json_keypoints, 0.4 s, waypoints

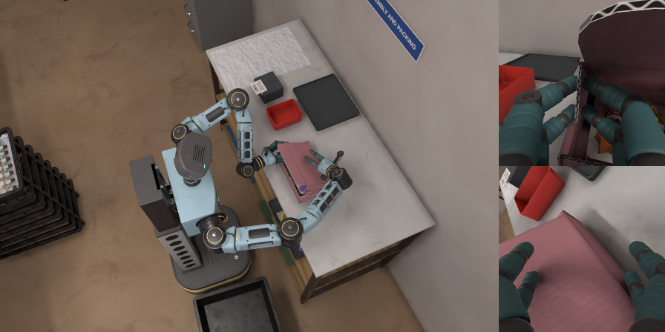R 604 0 898, -2 77 -64, 70 -45 -56, 99, tips 19 -58 131, 19 58 131, -19 58 131, -19 -58 131. L 491 106 903, 97 23 -7, 23 -97 3, 0, tips 18 8 131, 19 -8 131, -19 -10 131, -19 6 131. Base. Camera 90 -712 2519, 12 44 -89, 95 -32 -3
{"right": {"points": [607.1, -91.5, 975.5, 562.7, 27.1, 931.7, 645.8, -26.5, 864.9], "thumb": [18.8, -58.1, 130.9], "index": [18.6, 57.6, 131.1], "middle": [-18.6, 57.7, 131.3], "ring": [-18.6, -58.0, 130.9]}, "left": {"points": [374.6, 78.8, 912.0, 493.5, 96.3, 903.5, 488.9, 115.8, 902.9], "thumb": [18.3, 7.6, 130.6], "index": [18.6, -8.2, 131.1], "middle": [-18.6, -9.6, 131.2], "ring": [-18.6, 6.4, 130.7]}, "base": [0.0, 0.0, 0.000]}

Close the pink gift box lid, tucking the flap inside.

{"right": {"points": [607.0, -91.4, 975.3, 562.4, 27.2, 931.4, 646.0, -26.5, 864.6], "thumb": [18.8, -58.2, 131.5], "index": [18.6, 57.8, 131.1], "middle": [-18.6, 58.0, 131.2], "ring": [-18.6, -57.7, 131.1]}, "left": {"points": [364.6, 74.9, 928.1, 483.3, 85.4, 904.1, 473.1, 122.3, 900.7], "thumb": [18.3, 17.5, 130.7], "index": [18.6, -17.3, 131.1], "middle": [-18.6, -19.0, 130.5], "ring": [-18.6, 17.0, 130.8]}, "base": [0.1, -0.1, 0.000]}
